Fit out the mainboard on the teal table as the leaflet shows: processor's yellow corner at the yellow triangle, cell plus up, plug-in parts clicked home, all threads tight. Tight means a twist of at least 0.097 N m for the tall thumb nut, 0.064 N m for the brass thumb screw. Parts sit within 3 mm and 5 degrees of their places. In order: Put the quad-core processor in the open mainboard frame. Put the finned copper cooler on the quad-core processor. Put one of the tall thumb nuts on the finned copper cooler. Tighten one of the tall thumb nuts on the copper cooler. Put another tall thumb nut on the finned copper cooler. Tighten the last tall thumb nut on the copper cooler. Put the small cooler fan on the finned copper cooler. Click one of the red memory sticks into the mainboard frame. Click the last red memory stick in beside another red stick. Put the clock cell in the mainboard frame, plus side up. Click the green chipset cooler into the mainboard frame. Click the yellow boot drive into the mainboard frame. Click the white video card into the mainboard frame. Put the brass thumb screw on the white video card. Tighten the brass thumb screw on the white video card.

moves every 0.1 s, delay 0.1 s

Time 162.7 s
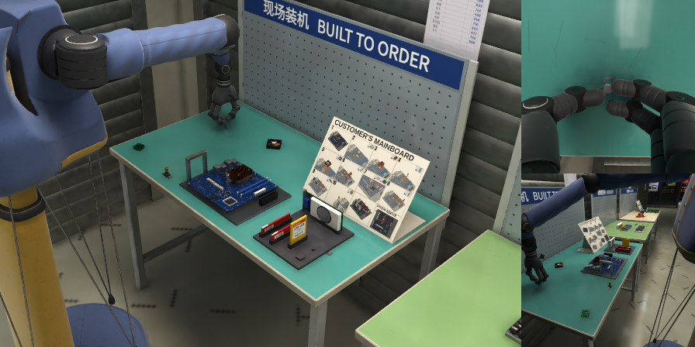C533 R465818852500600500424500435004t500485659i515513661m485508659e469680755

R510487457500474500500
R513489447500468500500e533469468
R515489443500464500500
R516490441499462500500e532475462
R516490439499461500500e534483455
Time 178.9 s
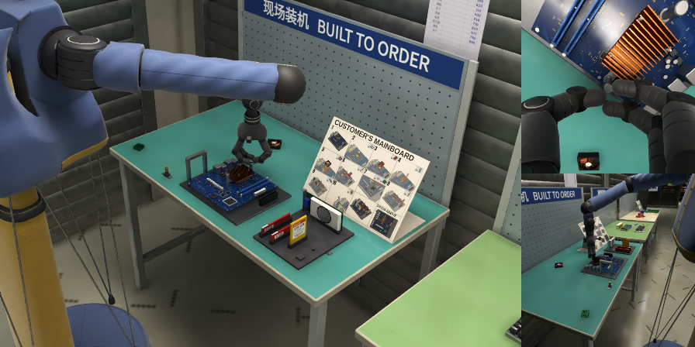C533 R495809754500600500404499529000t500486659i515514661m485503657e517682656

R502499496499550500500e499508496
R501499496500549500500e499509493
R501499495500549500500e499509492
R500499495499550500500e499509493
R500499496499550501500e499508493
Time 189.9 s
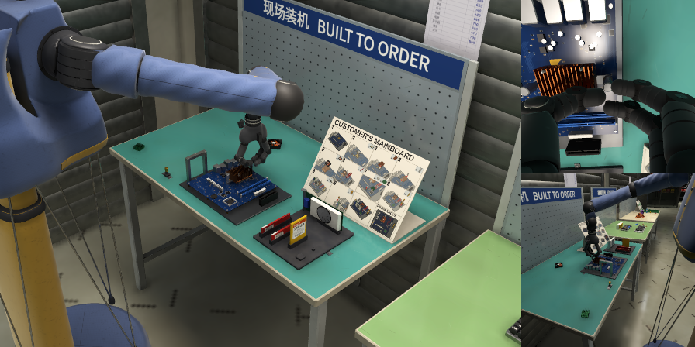C533 R496809750500600500580500560001t500485659i515513661m485505658e516692649

R500498502500465500500t500498500i500502500m500502500
R500498503500457499500t500496500i500504500m500504500e501494505
R500498503501453499500t500495500i500506500m500510501
R499498504501452500500t500497500i500503500m500510502e501492506
R498499502500453500500m500508502e501493506
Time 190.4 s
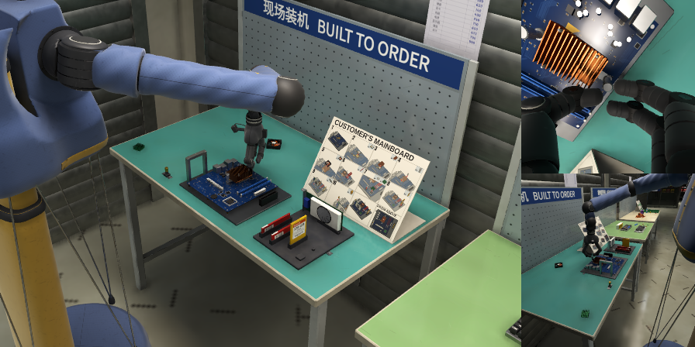C533 R497809751500600501521499598011t500481659i515517661m485511658e516689651

R498498503500451499500i500500499
R497499503500451499500m500502501e501493506
R497498503500452500500
R496498503500451500500
R495499502501450499500m500501500e501491506
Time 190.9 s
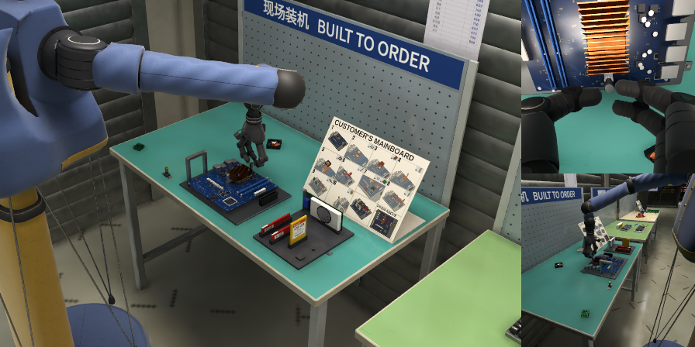C533 R496809753499600500436500577015t500480659i515518660m485517660e517685654

R495499501501449499500
R496497501500449500500
R495498500500449500500
R496499500500450499500e501489505
R495499499501450499500e501488505
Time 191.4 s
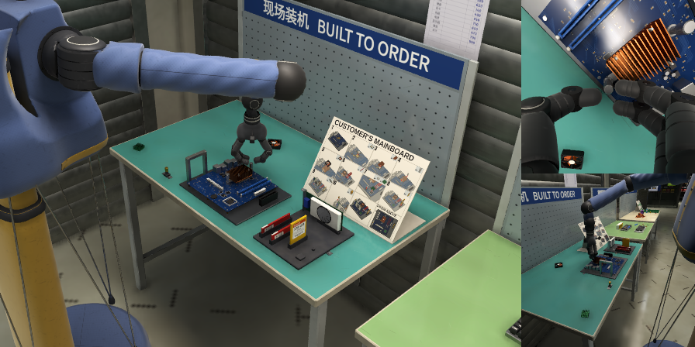C533 R494810753499600500400499493015t500480659i515518660m485518660e517680657

R495498498500450500500
R495498497500449500500
R496498498501449499500
R497499497501450499500e500491503
R498498497500451500500
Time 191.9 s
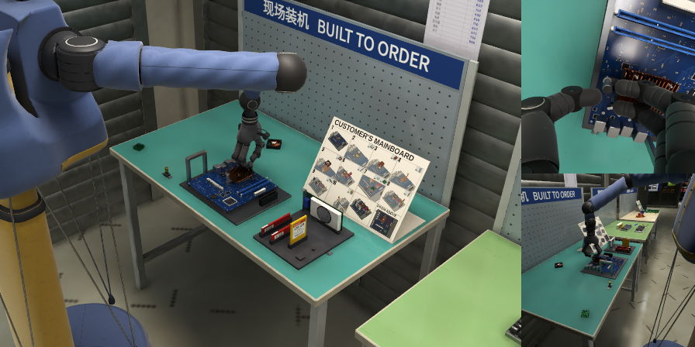C533 R493810752500600500447500415015t500480659i515518660m485518660e518675659

R498498497500451500500
R499499496500452499500e500491503
R499498496501452499500e500488503
R500498497501451500500e500489502
R500499497500452500500
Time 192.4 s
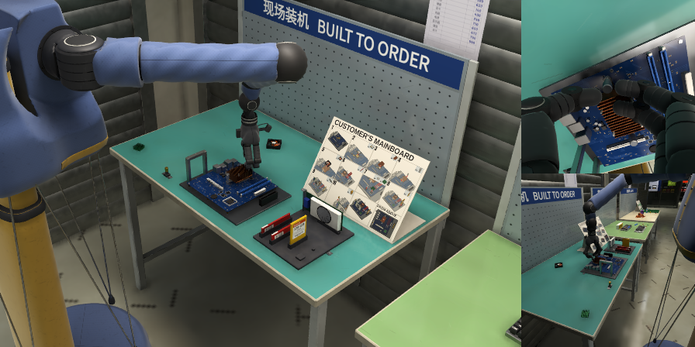C533 R493810750500600500534500406015t500480659i515518660m485518660e518668662

R501498498500453499500
R501498498500452499500e500490503
R501498498500453500500
R501498499500458500500e500489503
R501499499500466500500
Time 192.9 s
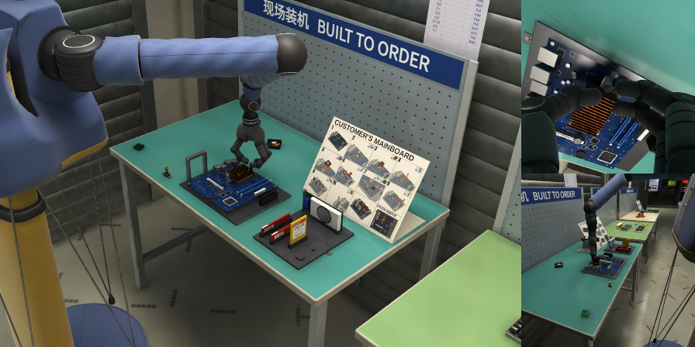C533 R494809749500600500594499466015t500480659i515518660m485518660e518662663

R500498500501480500500
R499500499
hold
hold
R499499500500502500500t500504499i500497500m500497500
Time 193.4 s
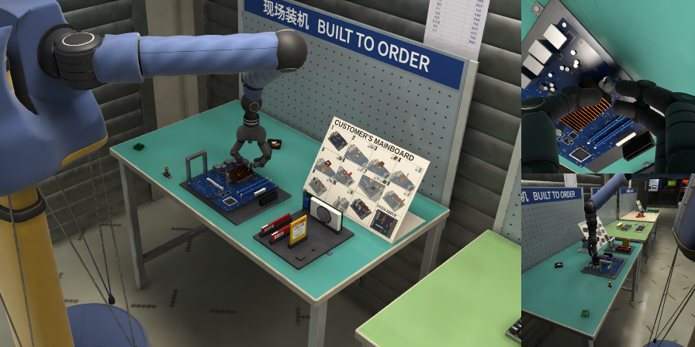C533 R495810749500600500600500490015t500480659i515518660m485518660e518660664

R499500501499503500500t500506499i500495500m500495500
R498499501499503500500
R498499500t500501500i500495500m500495500
Rt500498500i500495500m500495500
Ri500501500m500495500
